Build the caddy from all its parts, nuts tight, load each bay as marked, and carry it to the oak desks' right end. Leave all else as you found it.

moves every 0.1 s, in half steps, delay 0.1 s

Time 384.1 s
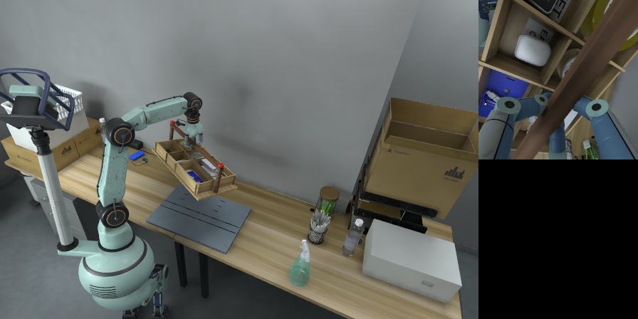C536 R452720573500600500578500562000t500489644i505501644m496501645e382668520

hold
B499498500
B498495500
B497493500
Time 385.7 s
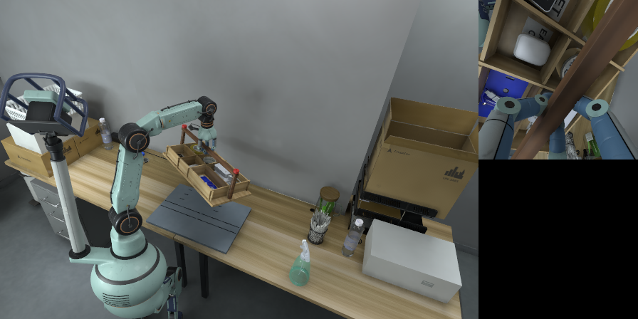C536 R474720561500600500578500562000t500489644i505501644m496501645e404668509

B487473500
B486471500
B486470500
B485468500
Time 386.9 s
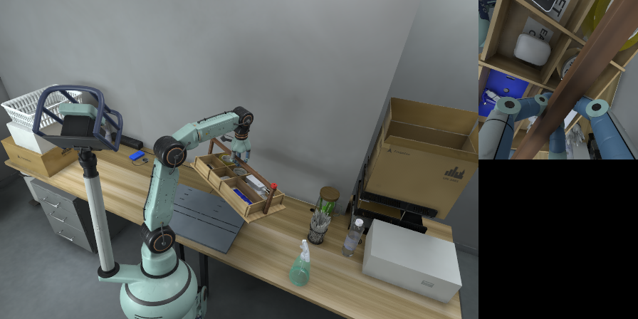C536 R516719538500600500579500562000t500489644i505501644m496501645e446668486

B481460500
B481460500
B481460500
B481459500
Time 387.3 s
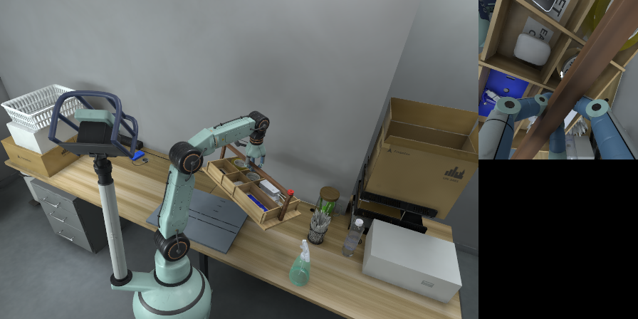C536 R532719529500600500579500562000t500489644i505501644m496501645e463668477

B481459500
B481459500
B481459500
B480459500
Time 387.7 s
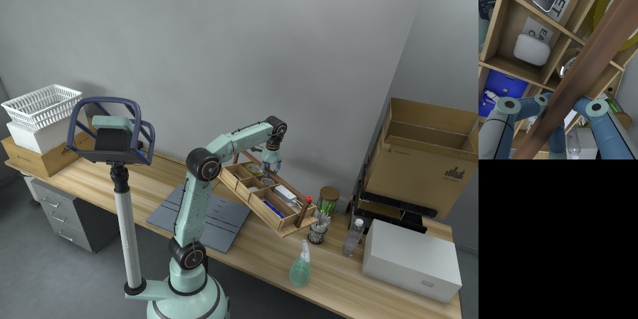C536 R548720521500600500579500562000t500489644i505501644m496501645e480668467

B480459500
B480459500
B481459500
B481459500
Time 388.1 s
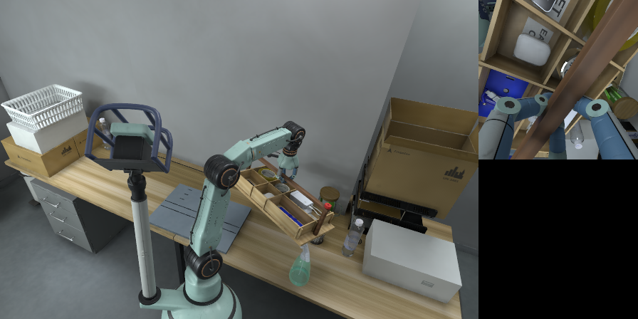C536 R565719512500600500579500562000t500489644i505501644m496501645e497668458

B481460500
B482461500
B482462500
B482462500
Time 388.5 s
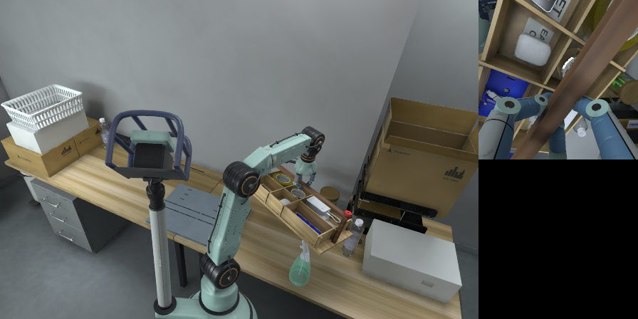C536 R584720502500600500579500562000t500489644i505501644m496501645e514668449

B482462499
R499486497499500502500 B483463499
R498486499 B483464500
B483465500
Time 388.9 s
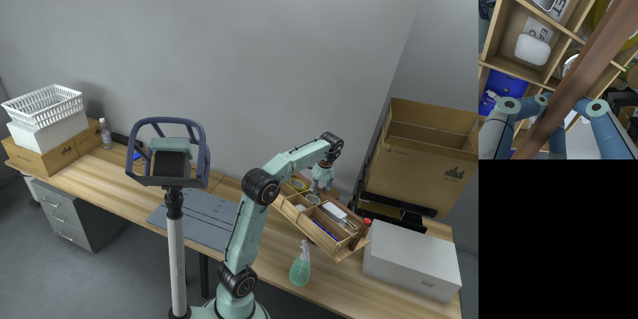C536 R598719494500600500579500562000t500489644i505501644m496501645e530668441

B484466500
B485467500
B485468500
B485470500
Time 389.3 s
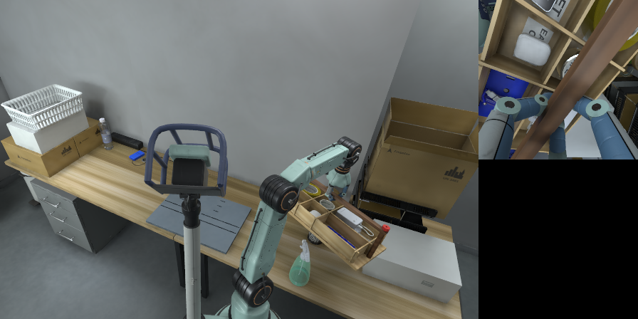C536 R614719486500600500579500562000t500489644i505501644m496501645e544668433

B486471500
B487472500
B488474500
B488475500
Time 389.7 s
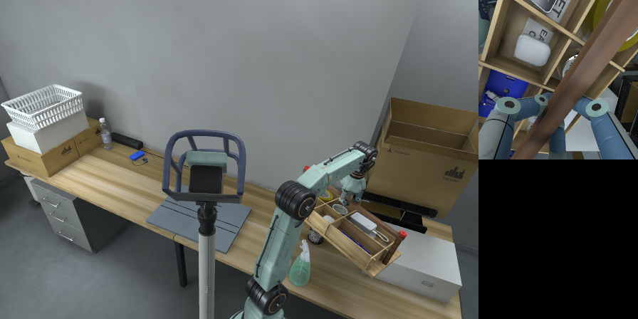C536 R624719480500600500579500562000t500489644i505501644m496501645e556668427

B489476500
B490478500
B490480500
B491482500
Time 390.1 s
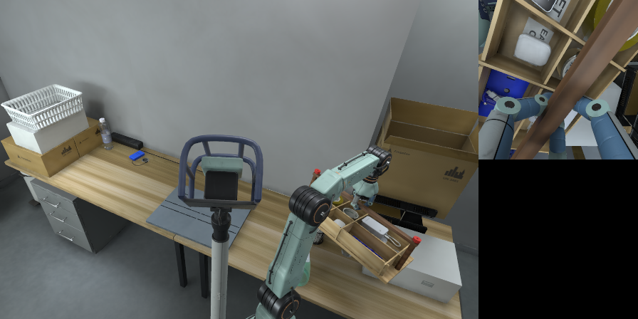C536 R634719474500600500579500562000t500489644i505501644m496501645e565668421

B492483500
B493484500
B493486500
B494488500
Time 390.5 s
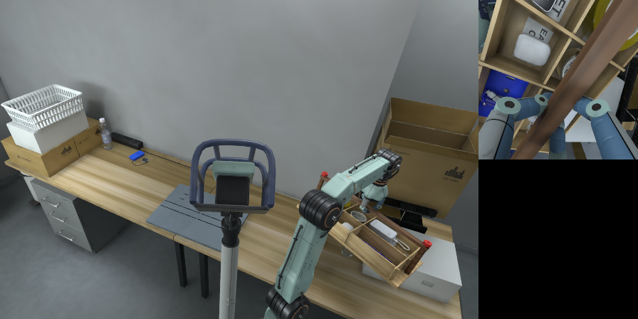C536 R642720470500600500579500562000t500489644i505501644m496501645e572668418

B495490500
B496492500
B497494500
B498495500
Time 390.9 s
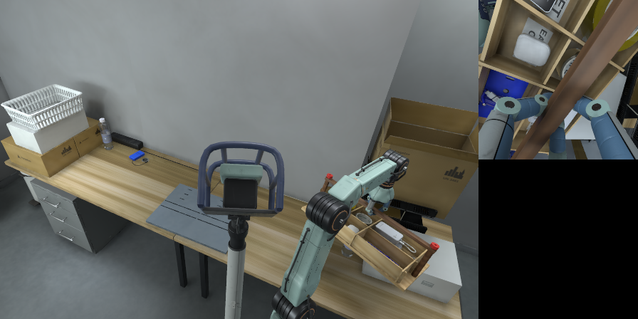C536 R645719468500600500579500562000t500489644i505501644m496501645e576668416

hold
hold
hold
hold
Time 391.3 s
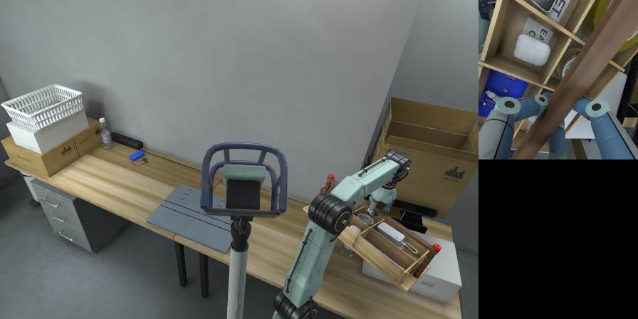C536 R646719468500600500579500562000t500489644i505501644m496501645e576668416

hold
hold
hold
hold
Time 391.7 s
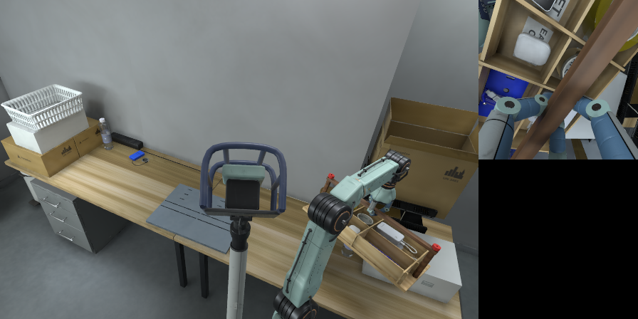C536 R646719468500600500579500562000t500489644i505501644m496501645e576668416

hold
hold
hold
hold
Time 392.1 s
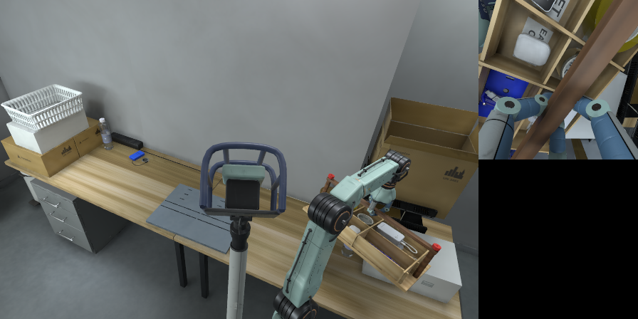C536 R646719468500600500579500562000t500489644i505501644m496501645e576668416

hold
hold
hold
R508490486499494502500
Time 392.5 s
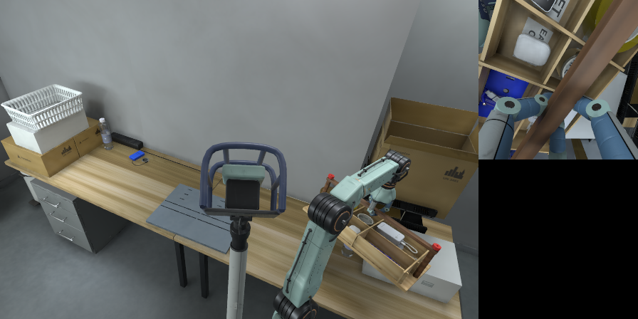C536 R646719468500600500579500562000t500489644i505501644m496501645e576668416

R522492470500488500500
R533494453500484500500
R539494445498480499500
R545492441497480501500
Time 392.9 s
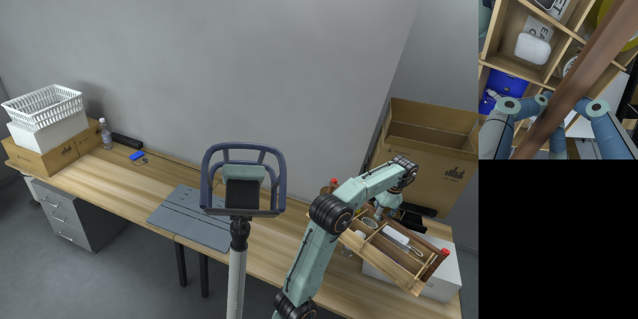C536 R654721458500600500570500572000t500489644i505501644m496501645e578668414

R547490437497484501500
R547488437498486499500
R545486437500486500500
R546486439500488500500
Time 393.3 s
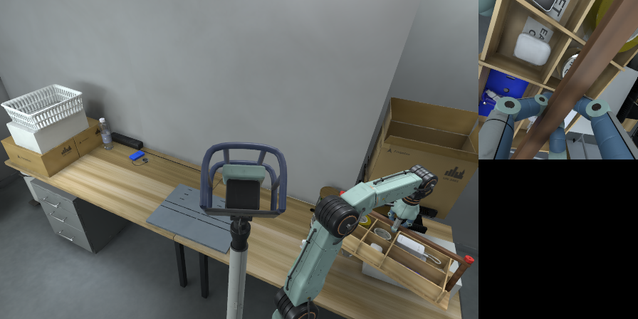C536 R664721445500600501562500579000t500489644i505501644m496501645e583669413

R546492439498488499500
R537508449497490501500
R528524460497492501500
R520538474498492499500
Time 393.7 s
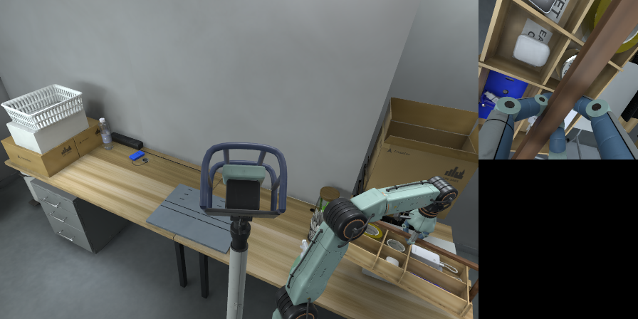C536 R672726435500600500556500583000t500489644i505501644m496501645e588670411

R512548483498494499500
R507552488498494499500
R508550486500494500500
R509550484500494500500
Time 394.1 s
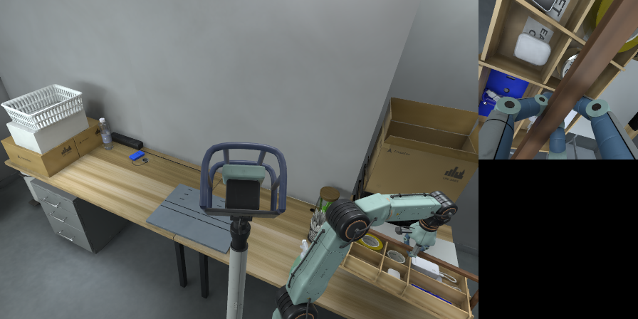C536 R675739432500600500552500585000t500489644i505501644m496501645e590671411

R509548484497494501500
R508548486497494501500
R508548486
R509548484500496500500
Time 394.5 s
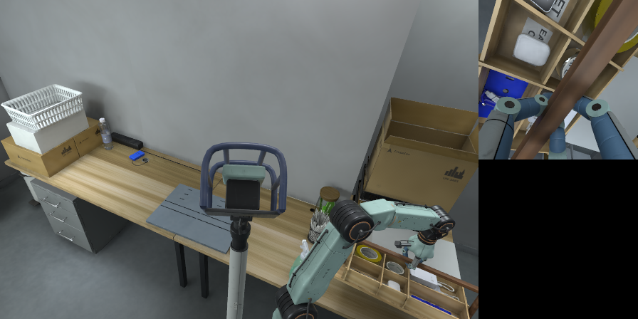C536 R678753429500600500549500587000t500489644i506501644m496501645e593672411

R509548484500494500500
R509548484498494499500
R508548486498494499500
R510546487500494500500
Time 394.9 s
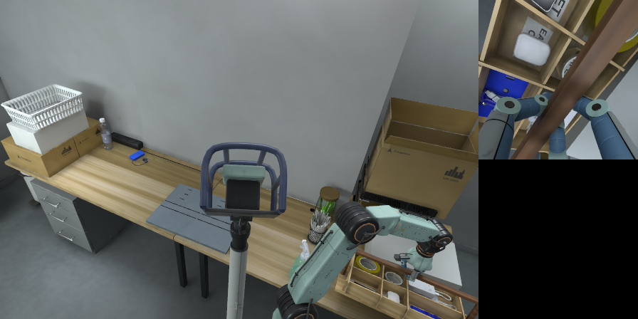C536 R680768425500600500544500590000t500489644i506501644m496501645e598675412

R508546486500494500500
R507538488
R504526491497496501500
R502506494
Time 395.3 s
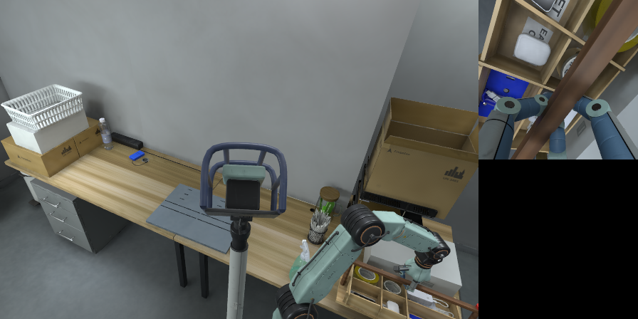C536 R682778423500600500541500591000t500489644i505501644m496501645e604677412

hold
hold
hold
hold
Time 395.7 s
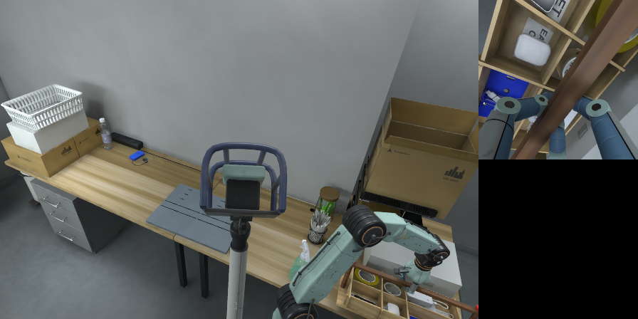C536 R682779423500600500541500591000t500489644i505501644m496501645e604678412

hold
hold
hold
hold
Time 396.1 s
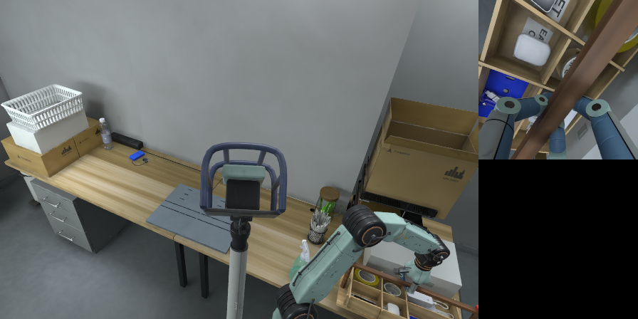C536 R682779423500600500541500591000t500489644i505501644m496501645e604678412

hold
hold
hold
R501498507
R504512515
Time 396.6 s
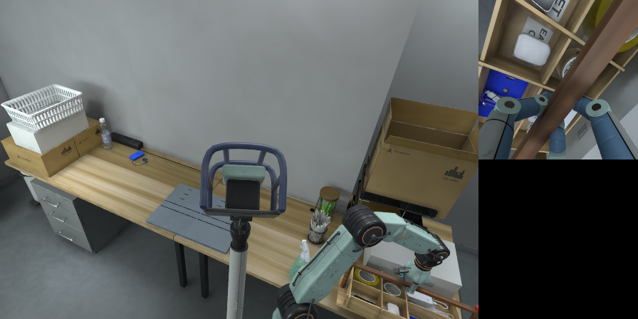C536 R682779423500600500541500591000t500489644i505501644m496501645e605678413

R506520522
R506520522
R505518519
R505516519
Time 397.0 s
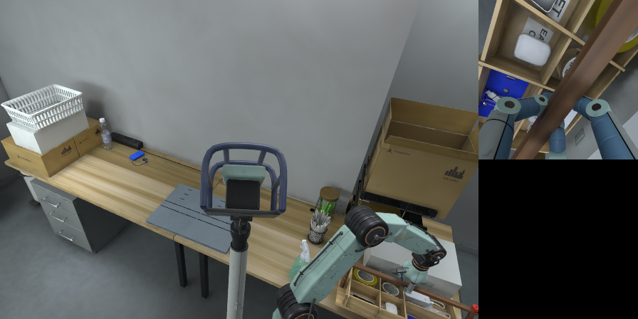C536 R684786427500600500541500591000t500489644i505501644m496501645e609681415

R503510512
R501504507
R498500504
R497500501
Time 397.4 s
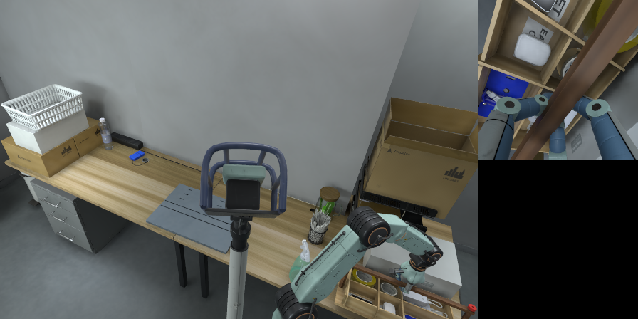C536 R685791430500600500541500591000t500489644i505501644m496501645e611683416

R496498498
R497500497
R496500494
R493500491
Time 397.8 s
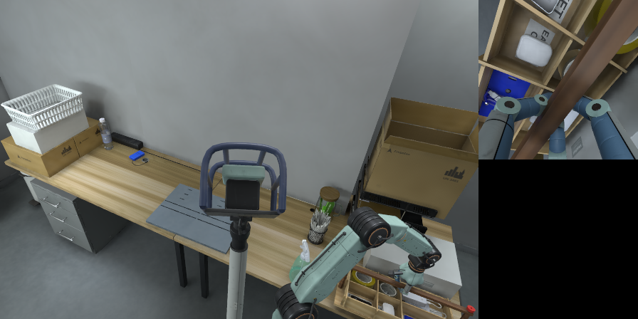C536 R685793429500600500541500591000t500489644i505500644m496501645e611684416

R494500489
R494500489
R495500491
R496502494
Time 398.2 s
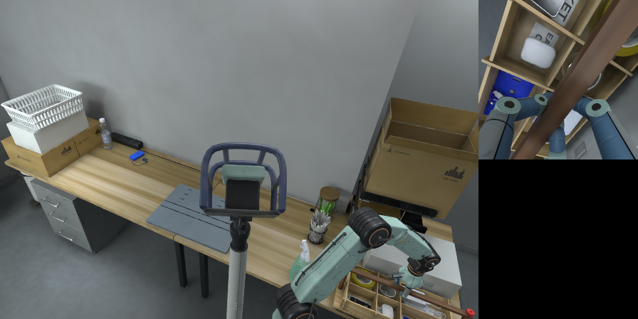C536 R684795427500600500541500591000t500489644i506500644m496500645e612684416

R498504495
R497506497
R497508497
R498512499
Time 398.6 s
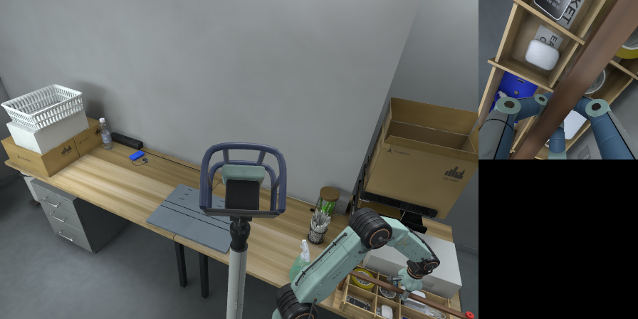C536 R683798426500600500541500591000t500489644i506500644m496500645e613684416

R498506499
hold
hold
R500492500
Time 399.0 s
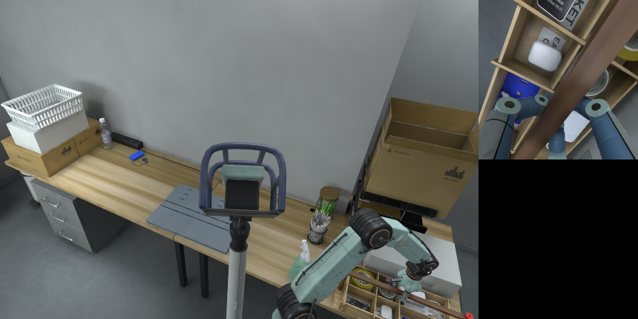C536 R683799426500600500541500591000t500490643i506500644m496500645e613685416

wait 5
Ri467483467m535481464
Rt500525482i468483467m534481464
R498500499t500523484i470485469m532482466
Rt500509493i485493485m516491483
Rt500482502i516511501m484510500
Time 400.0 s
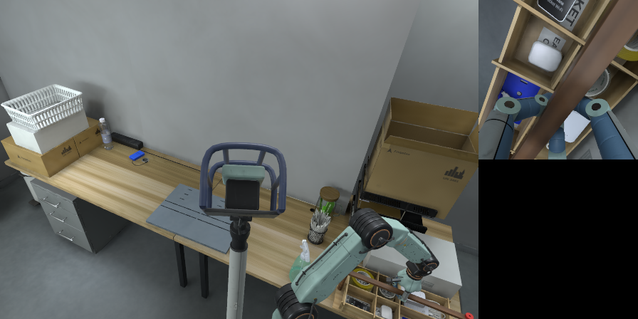C536 R683799426500600500541500591000t500490643i506500644m496500645e613685416

Rt500466503i535521503m464521502
Rt500466504i540524504m460523504
Rt500477501i527516502m470517502
Rt500492500i511507500m487508500
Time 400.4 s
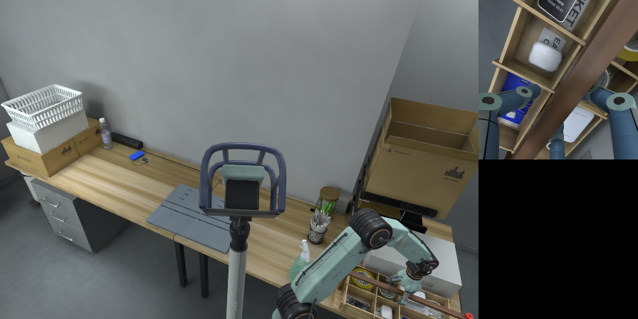C536 R683799425500600499541501591068t500457646i538519647m464519647e613685416

Ri501502500m497502500
Rm501500500
R501506503t500501500i498500500
R501510503501500498500m502500500
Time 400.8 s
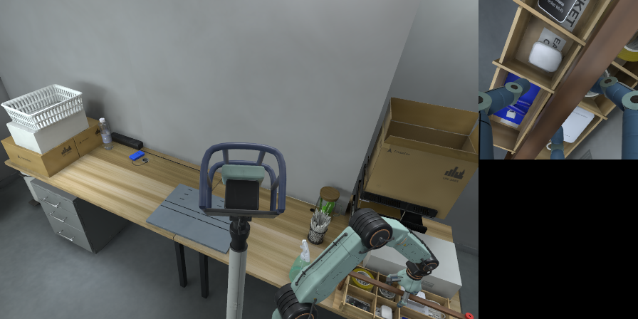C536 R683799426500600499541501591079t500453646i542523647m458523647e613685416

R501506503
Ri499500500
R501500503
R501500503i499500500m501500500
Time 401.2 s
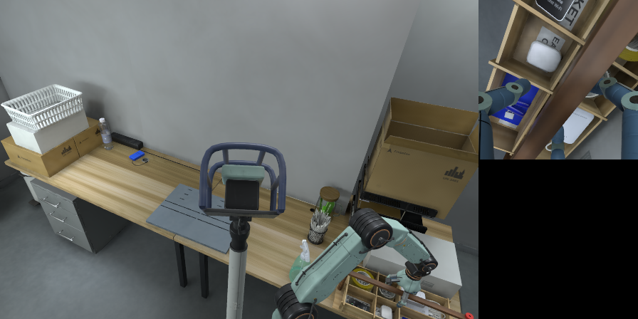C536 R683800426500600500541500591078t500453646i541523647m459523647e613685416

Ri499500500
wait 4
R502500501
hold
R502500501
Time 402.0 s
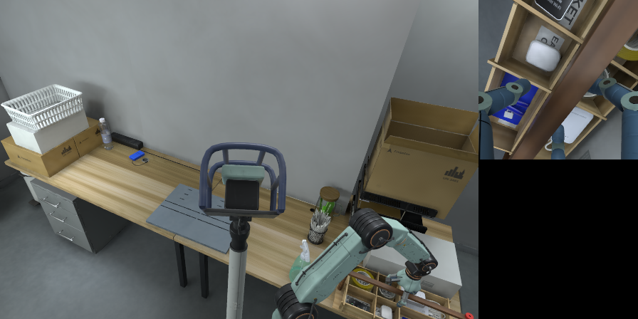C536 R684800426500600500541500591077t500453646i540523647m459523647e613685416

hold
hold
R500490500
R498480499
R498476499502500501500
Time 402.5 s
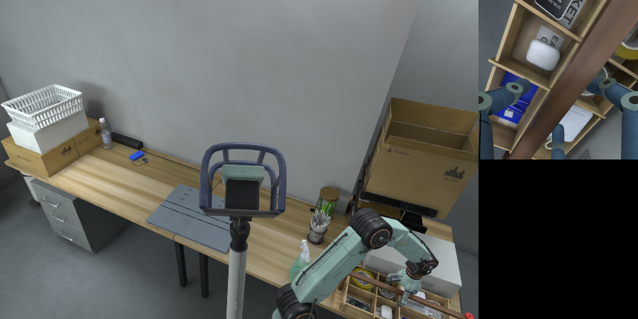C536 R683797426501600500541500591077t500453646i540523647m459523647e612684416

R498476499
R501474498
R500472500
R500466500
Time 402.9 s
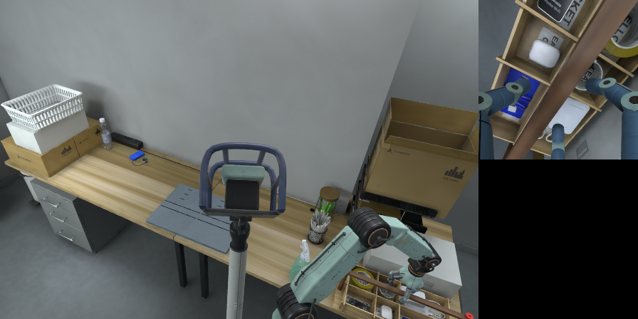C536 R683792426500600500541500591077t500453646i540523647m459523647e610682415

R500454500
R500438500
R500426500
R500426500
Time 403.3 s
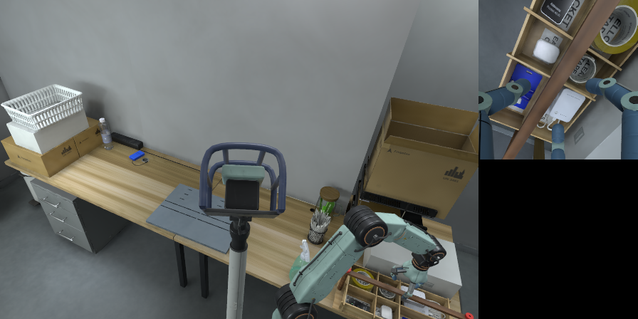C536 R683779426500600501541499591077t500453646i540523647m459523647e605679413

R500434500
R500446500
R500460500
R500478500
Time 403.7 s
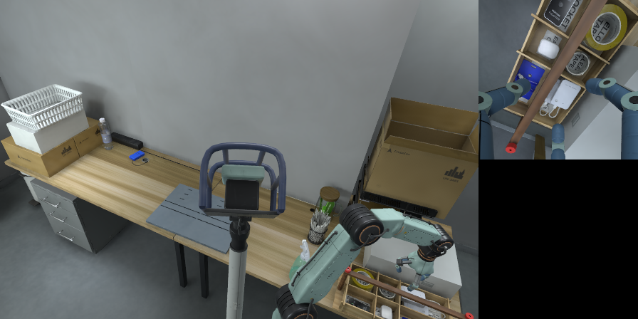C536 R683767426500600500541499591077t500453646i540523647m459523647e601676412

hold
hold
hold
hold
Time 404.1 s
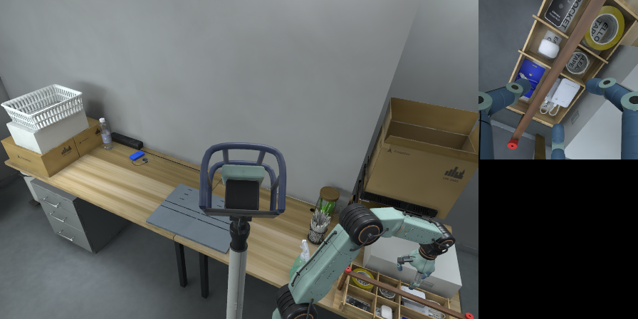C536 R683766426500600500541500591077t500453646i540523647m459523647e601676412

hold
hold
hold
hold
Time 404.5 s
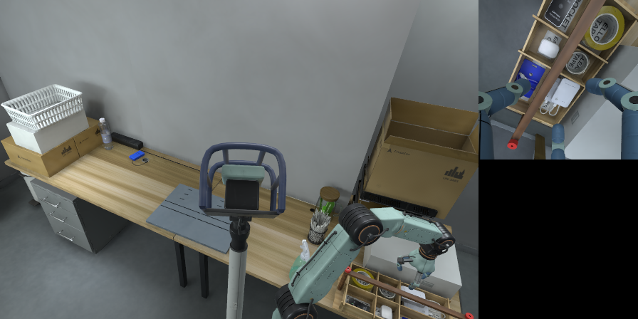C536 R683766426500600500541500591077t500453646i540523647m459523647e601676412

done
